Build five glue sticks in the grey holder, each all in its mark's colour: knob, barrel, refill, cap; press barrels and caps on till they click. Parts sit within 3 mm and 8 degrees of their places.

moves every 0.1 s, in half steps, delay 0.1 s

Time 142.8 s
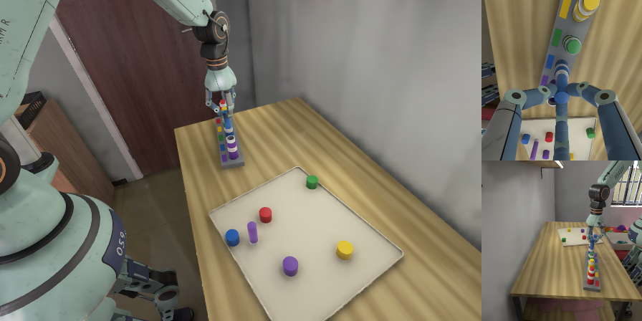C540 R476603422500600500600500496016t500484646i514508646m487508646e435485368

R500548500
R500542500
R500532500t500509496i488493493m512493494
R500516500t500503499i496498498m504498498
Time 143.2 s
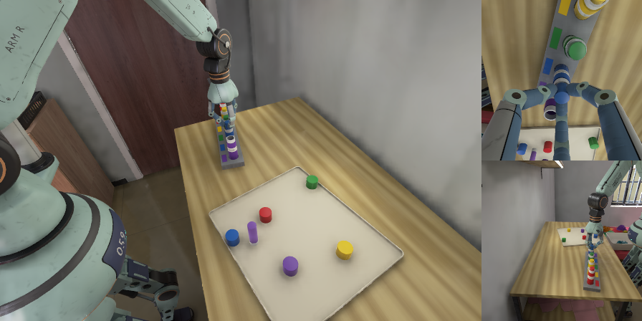C540 R477612422500600500600500495016t500484646i514508646m486508646e438490372

Rt500499500i501501500m499501500
R500500500t500497500i503501500m497502500
Rt500495500i504502500m496502500
Rt500493500i506504500m494504500
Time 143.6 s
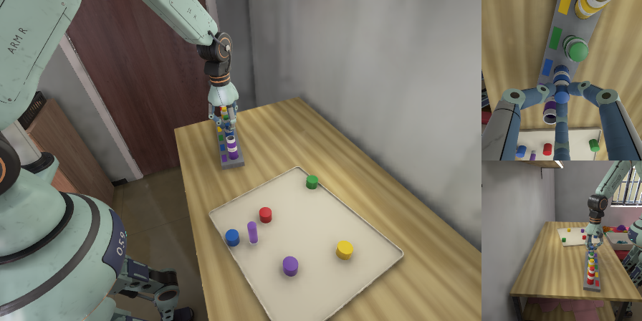C540 R477614422500600500600500495021t500481646i516509647m484509647e438491372

Rt500495500m495503500
Ri503502500
hold
hold
R501482492
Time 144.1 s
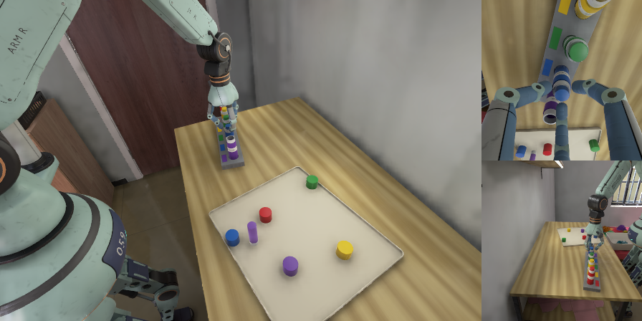C540 R477614422500600500600500496033t500476646i522512647m479512647e438491372

R503466480
R508466450
R514478420
R517492402
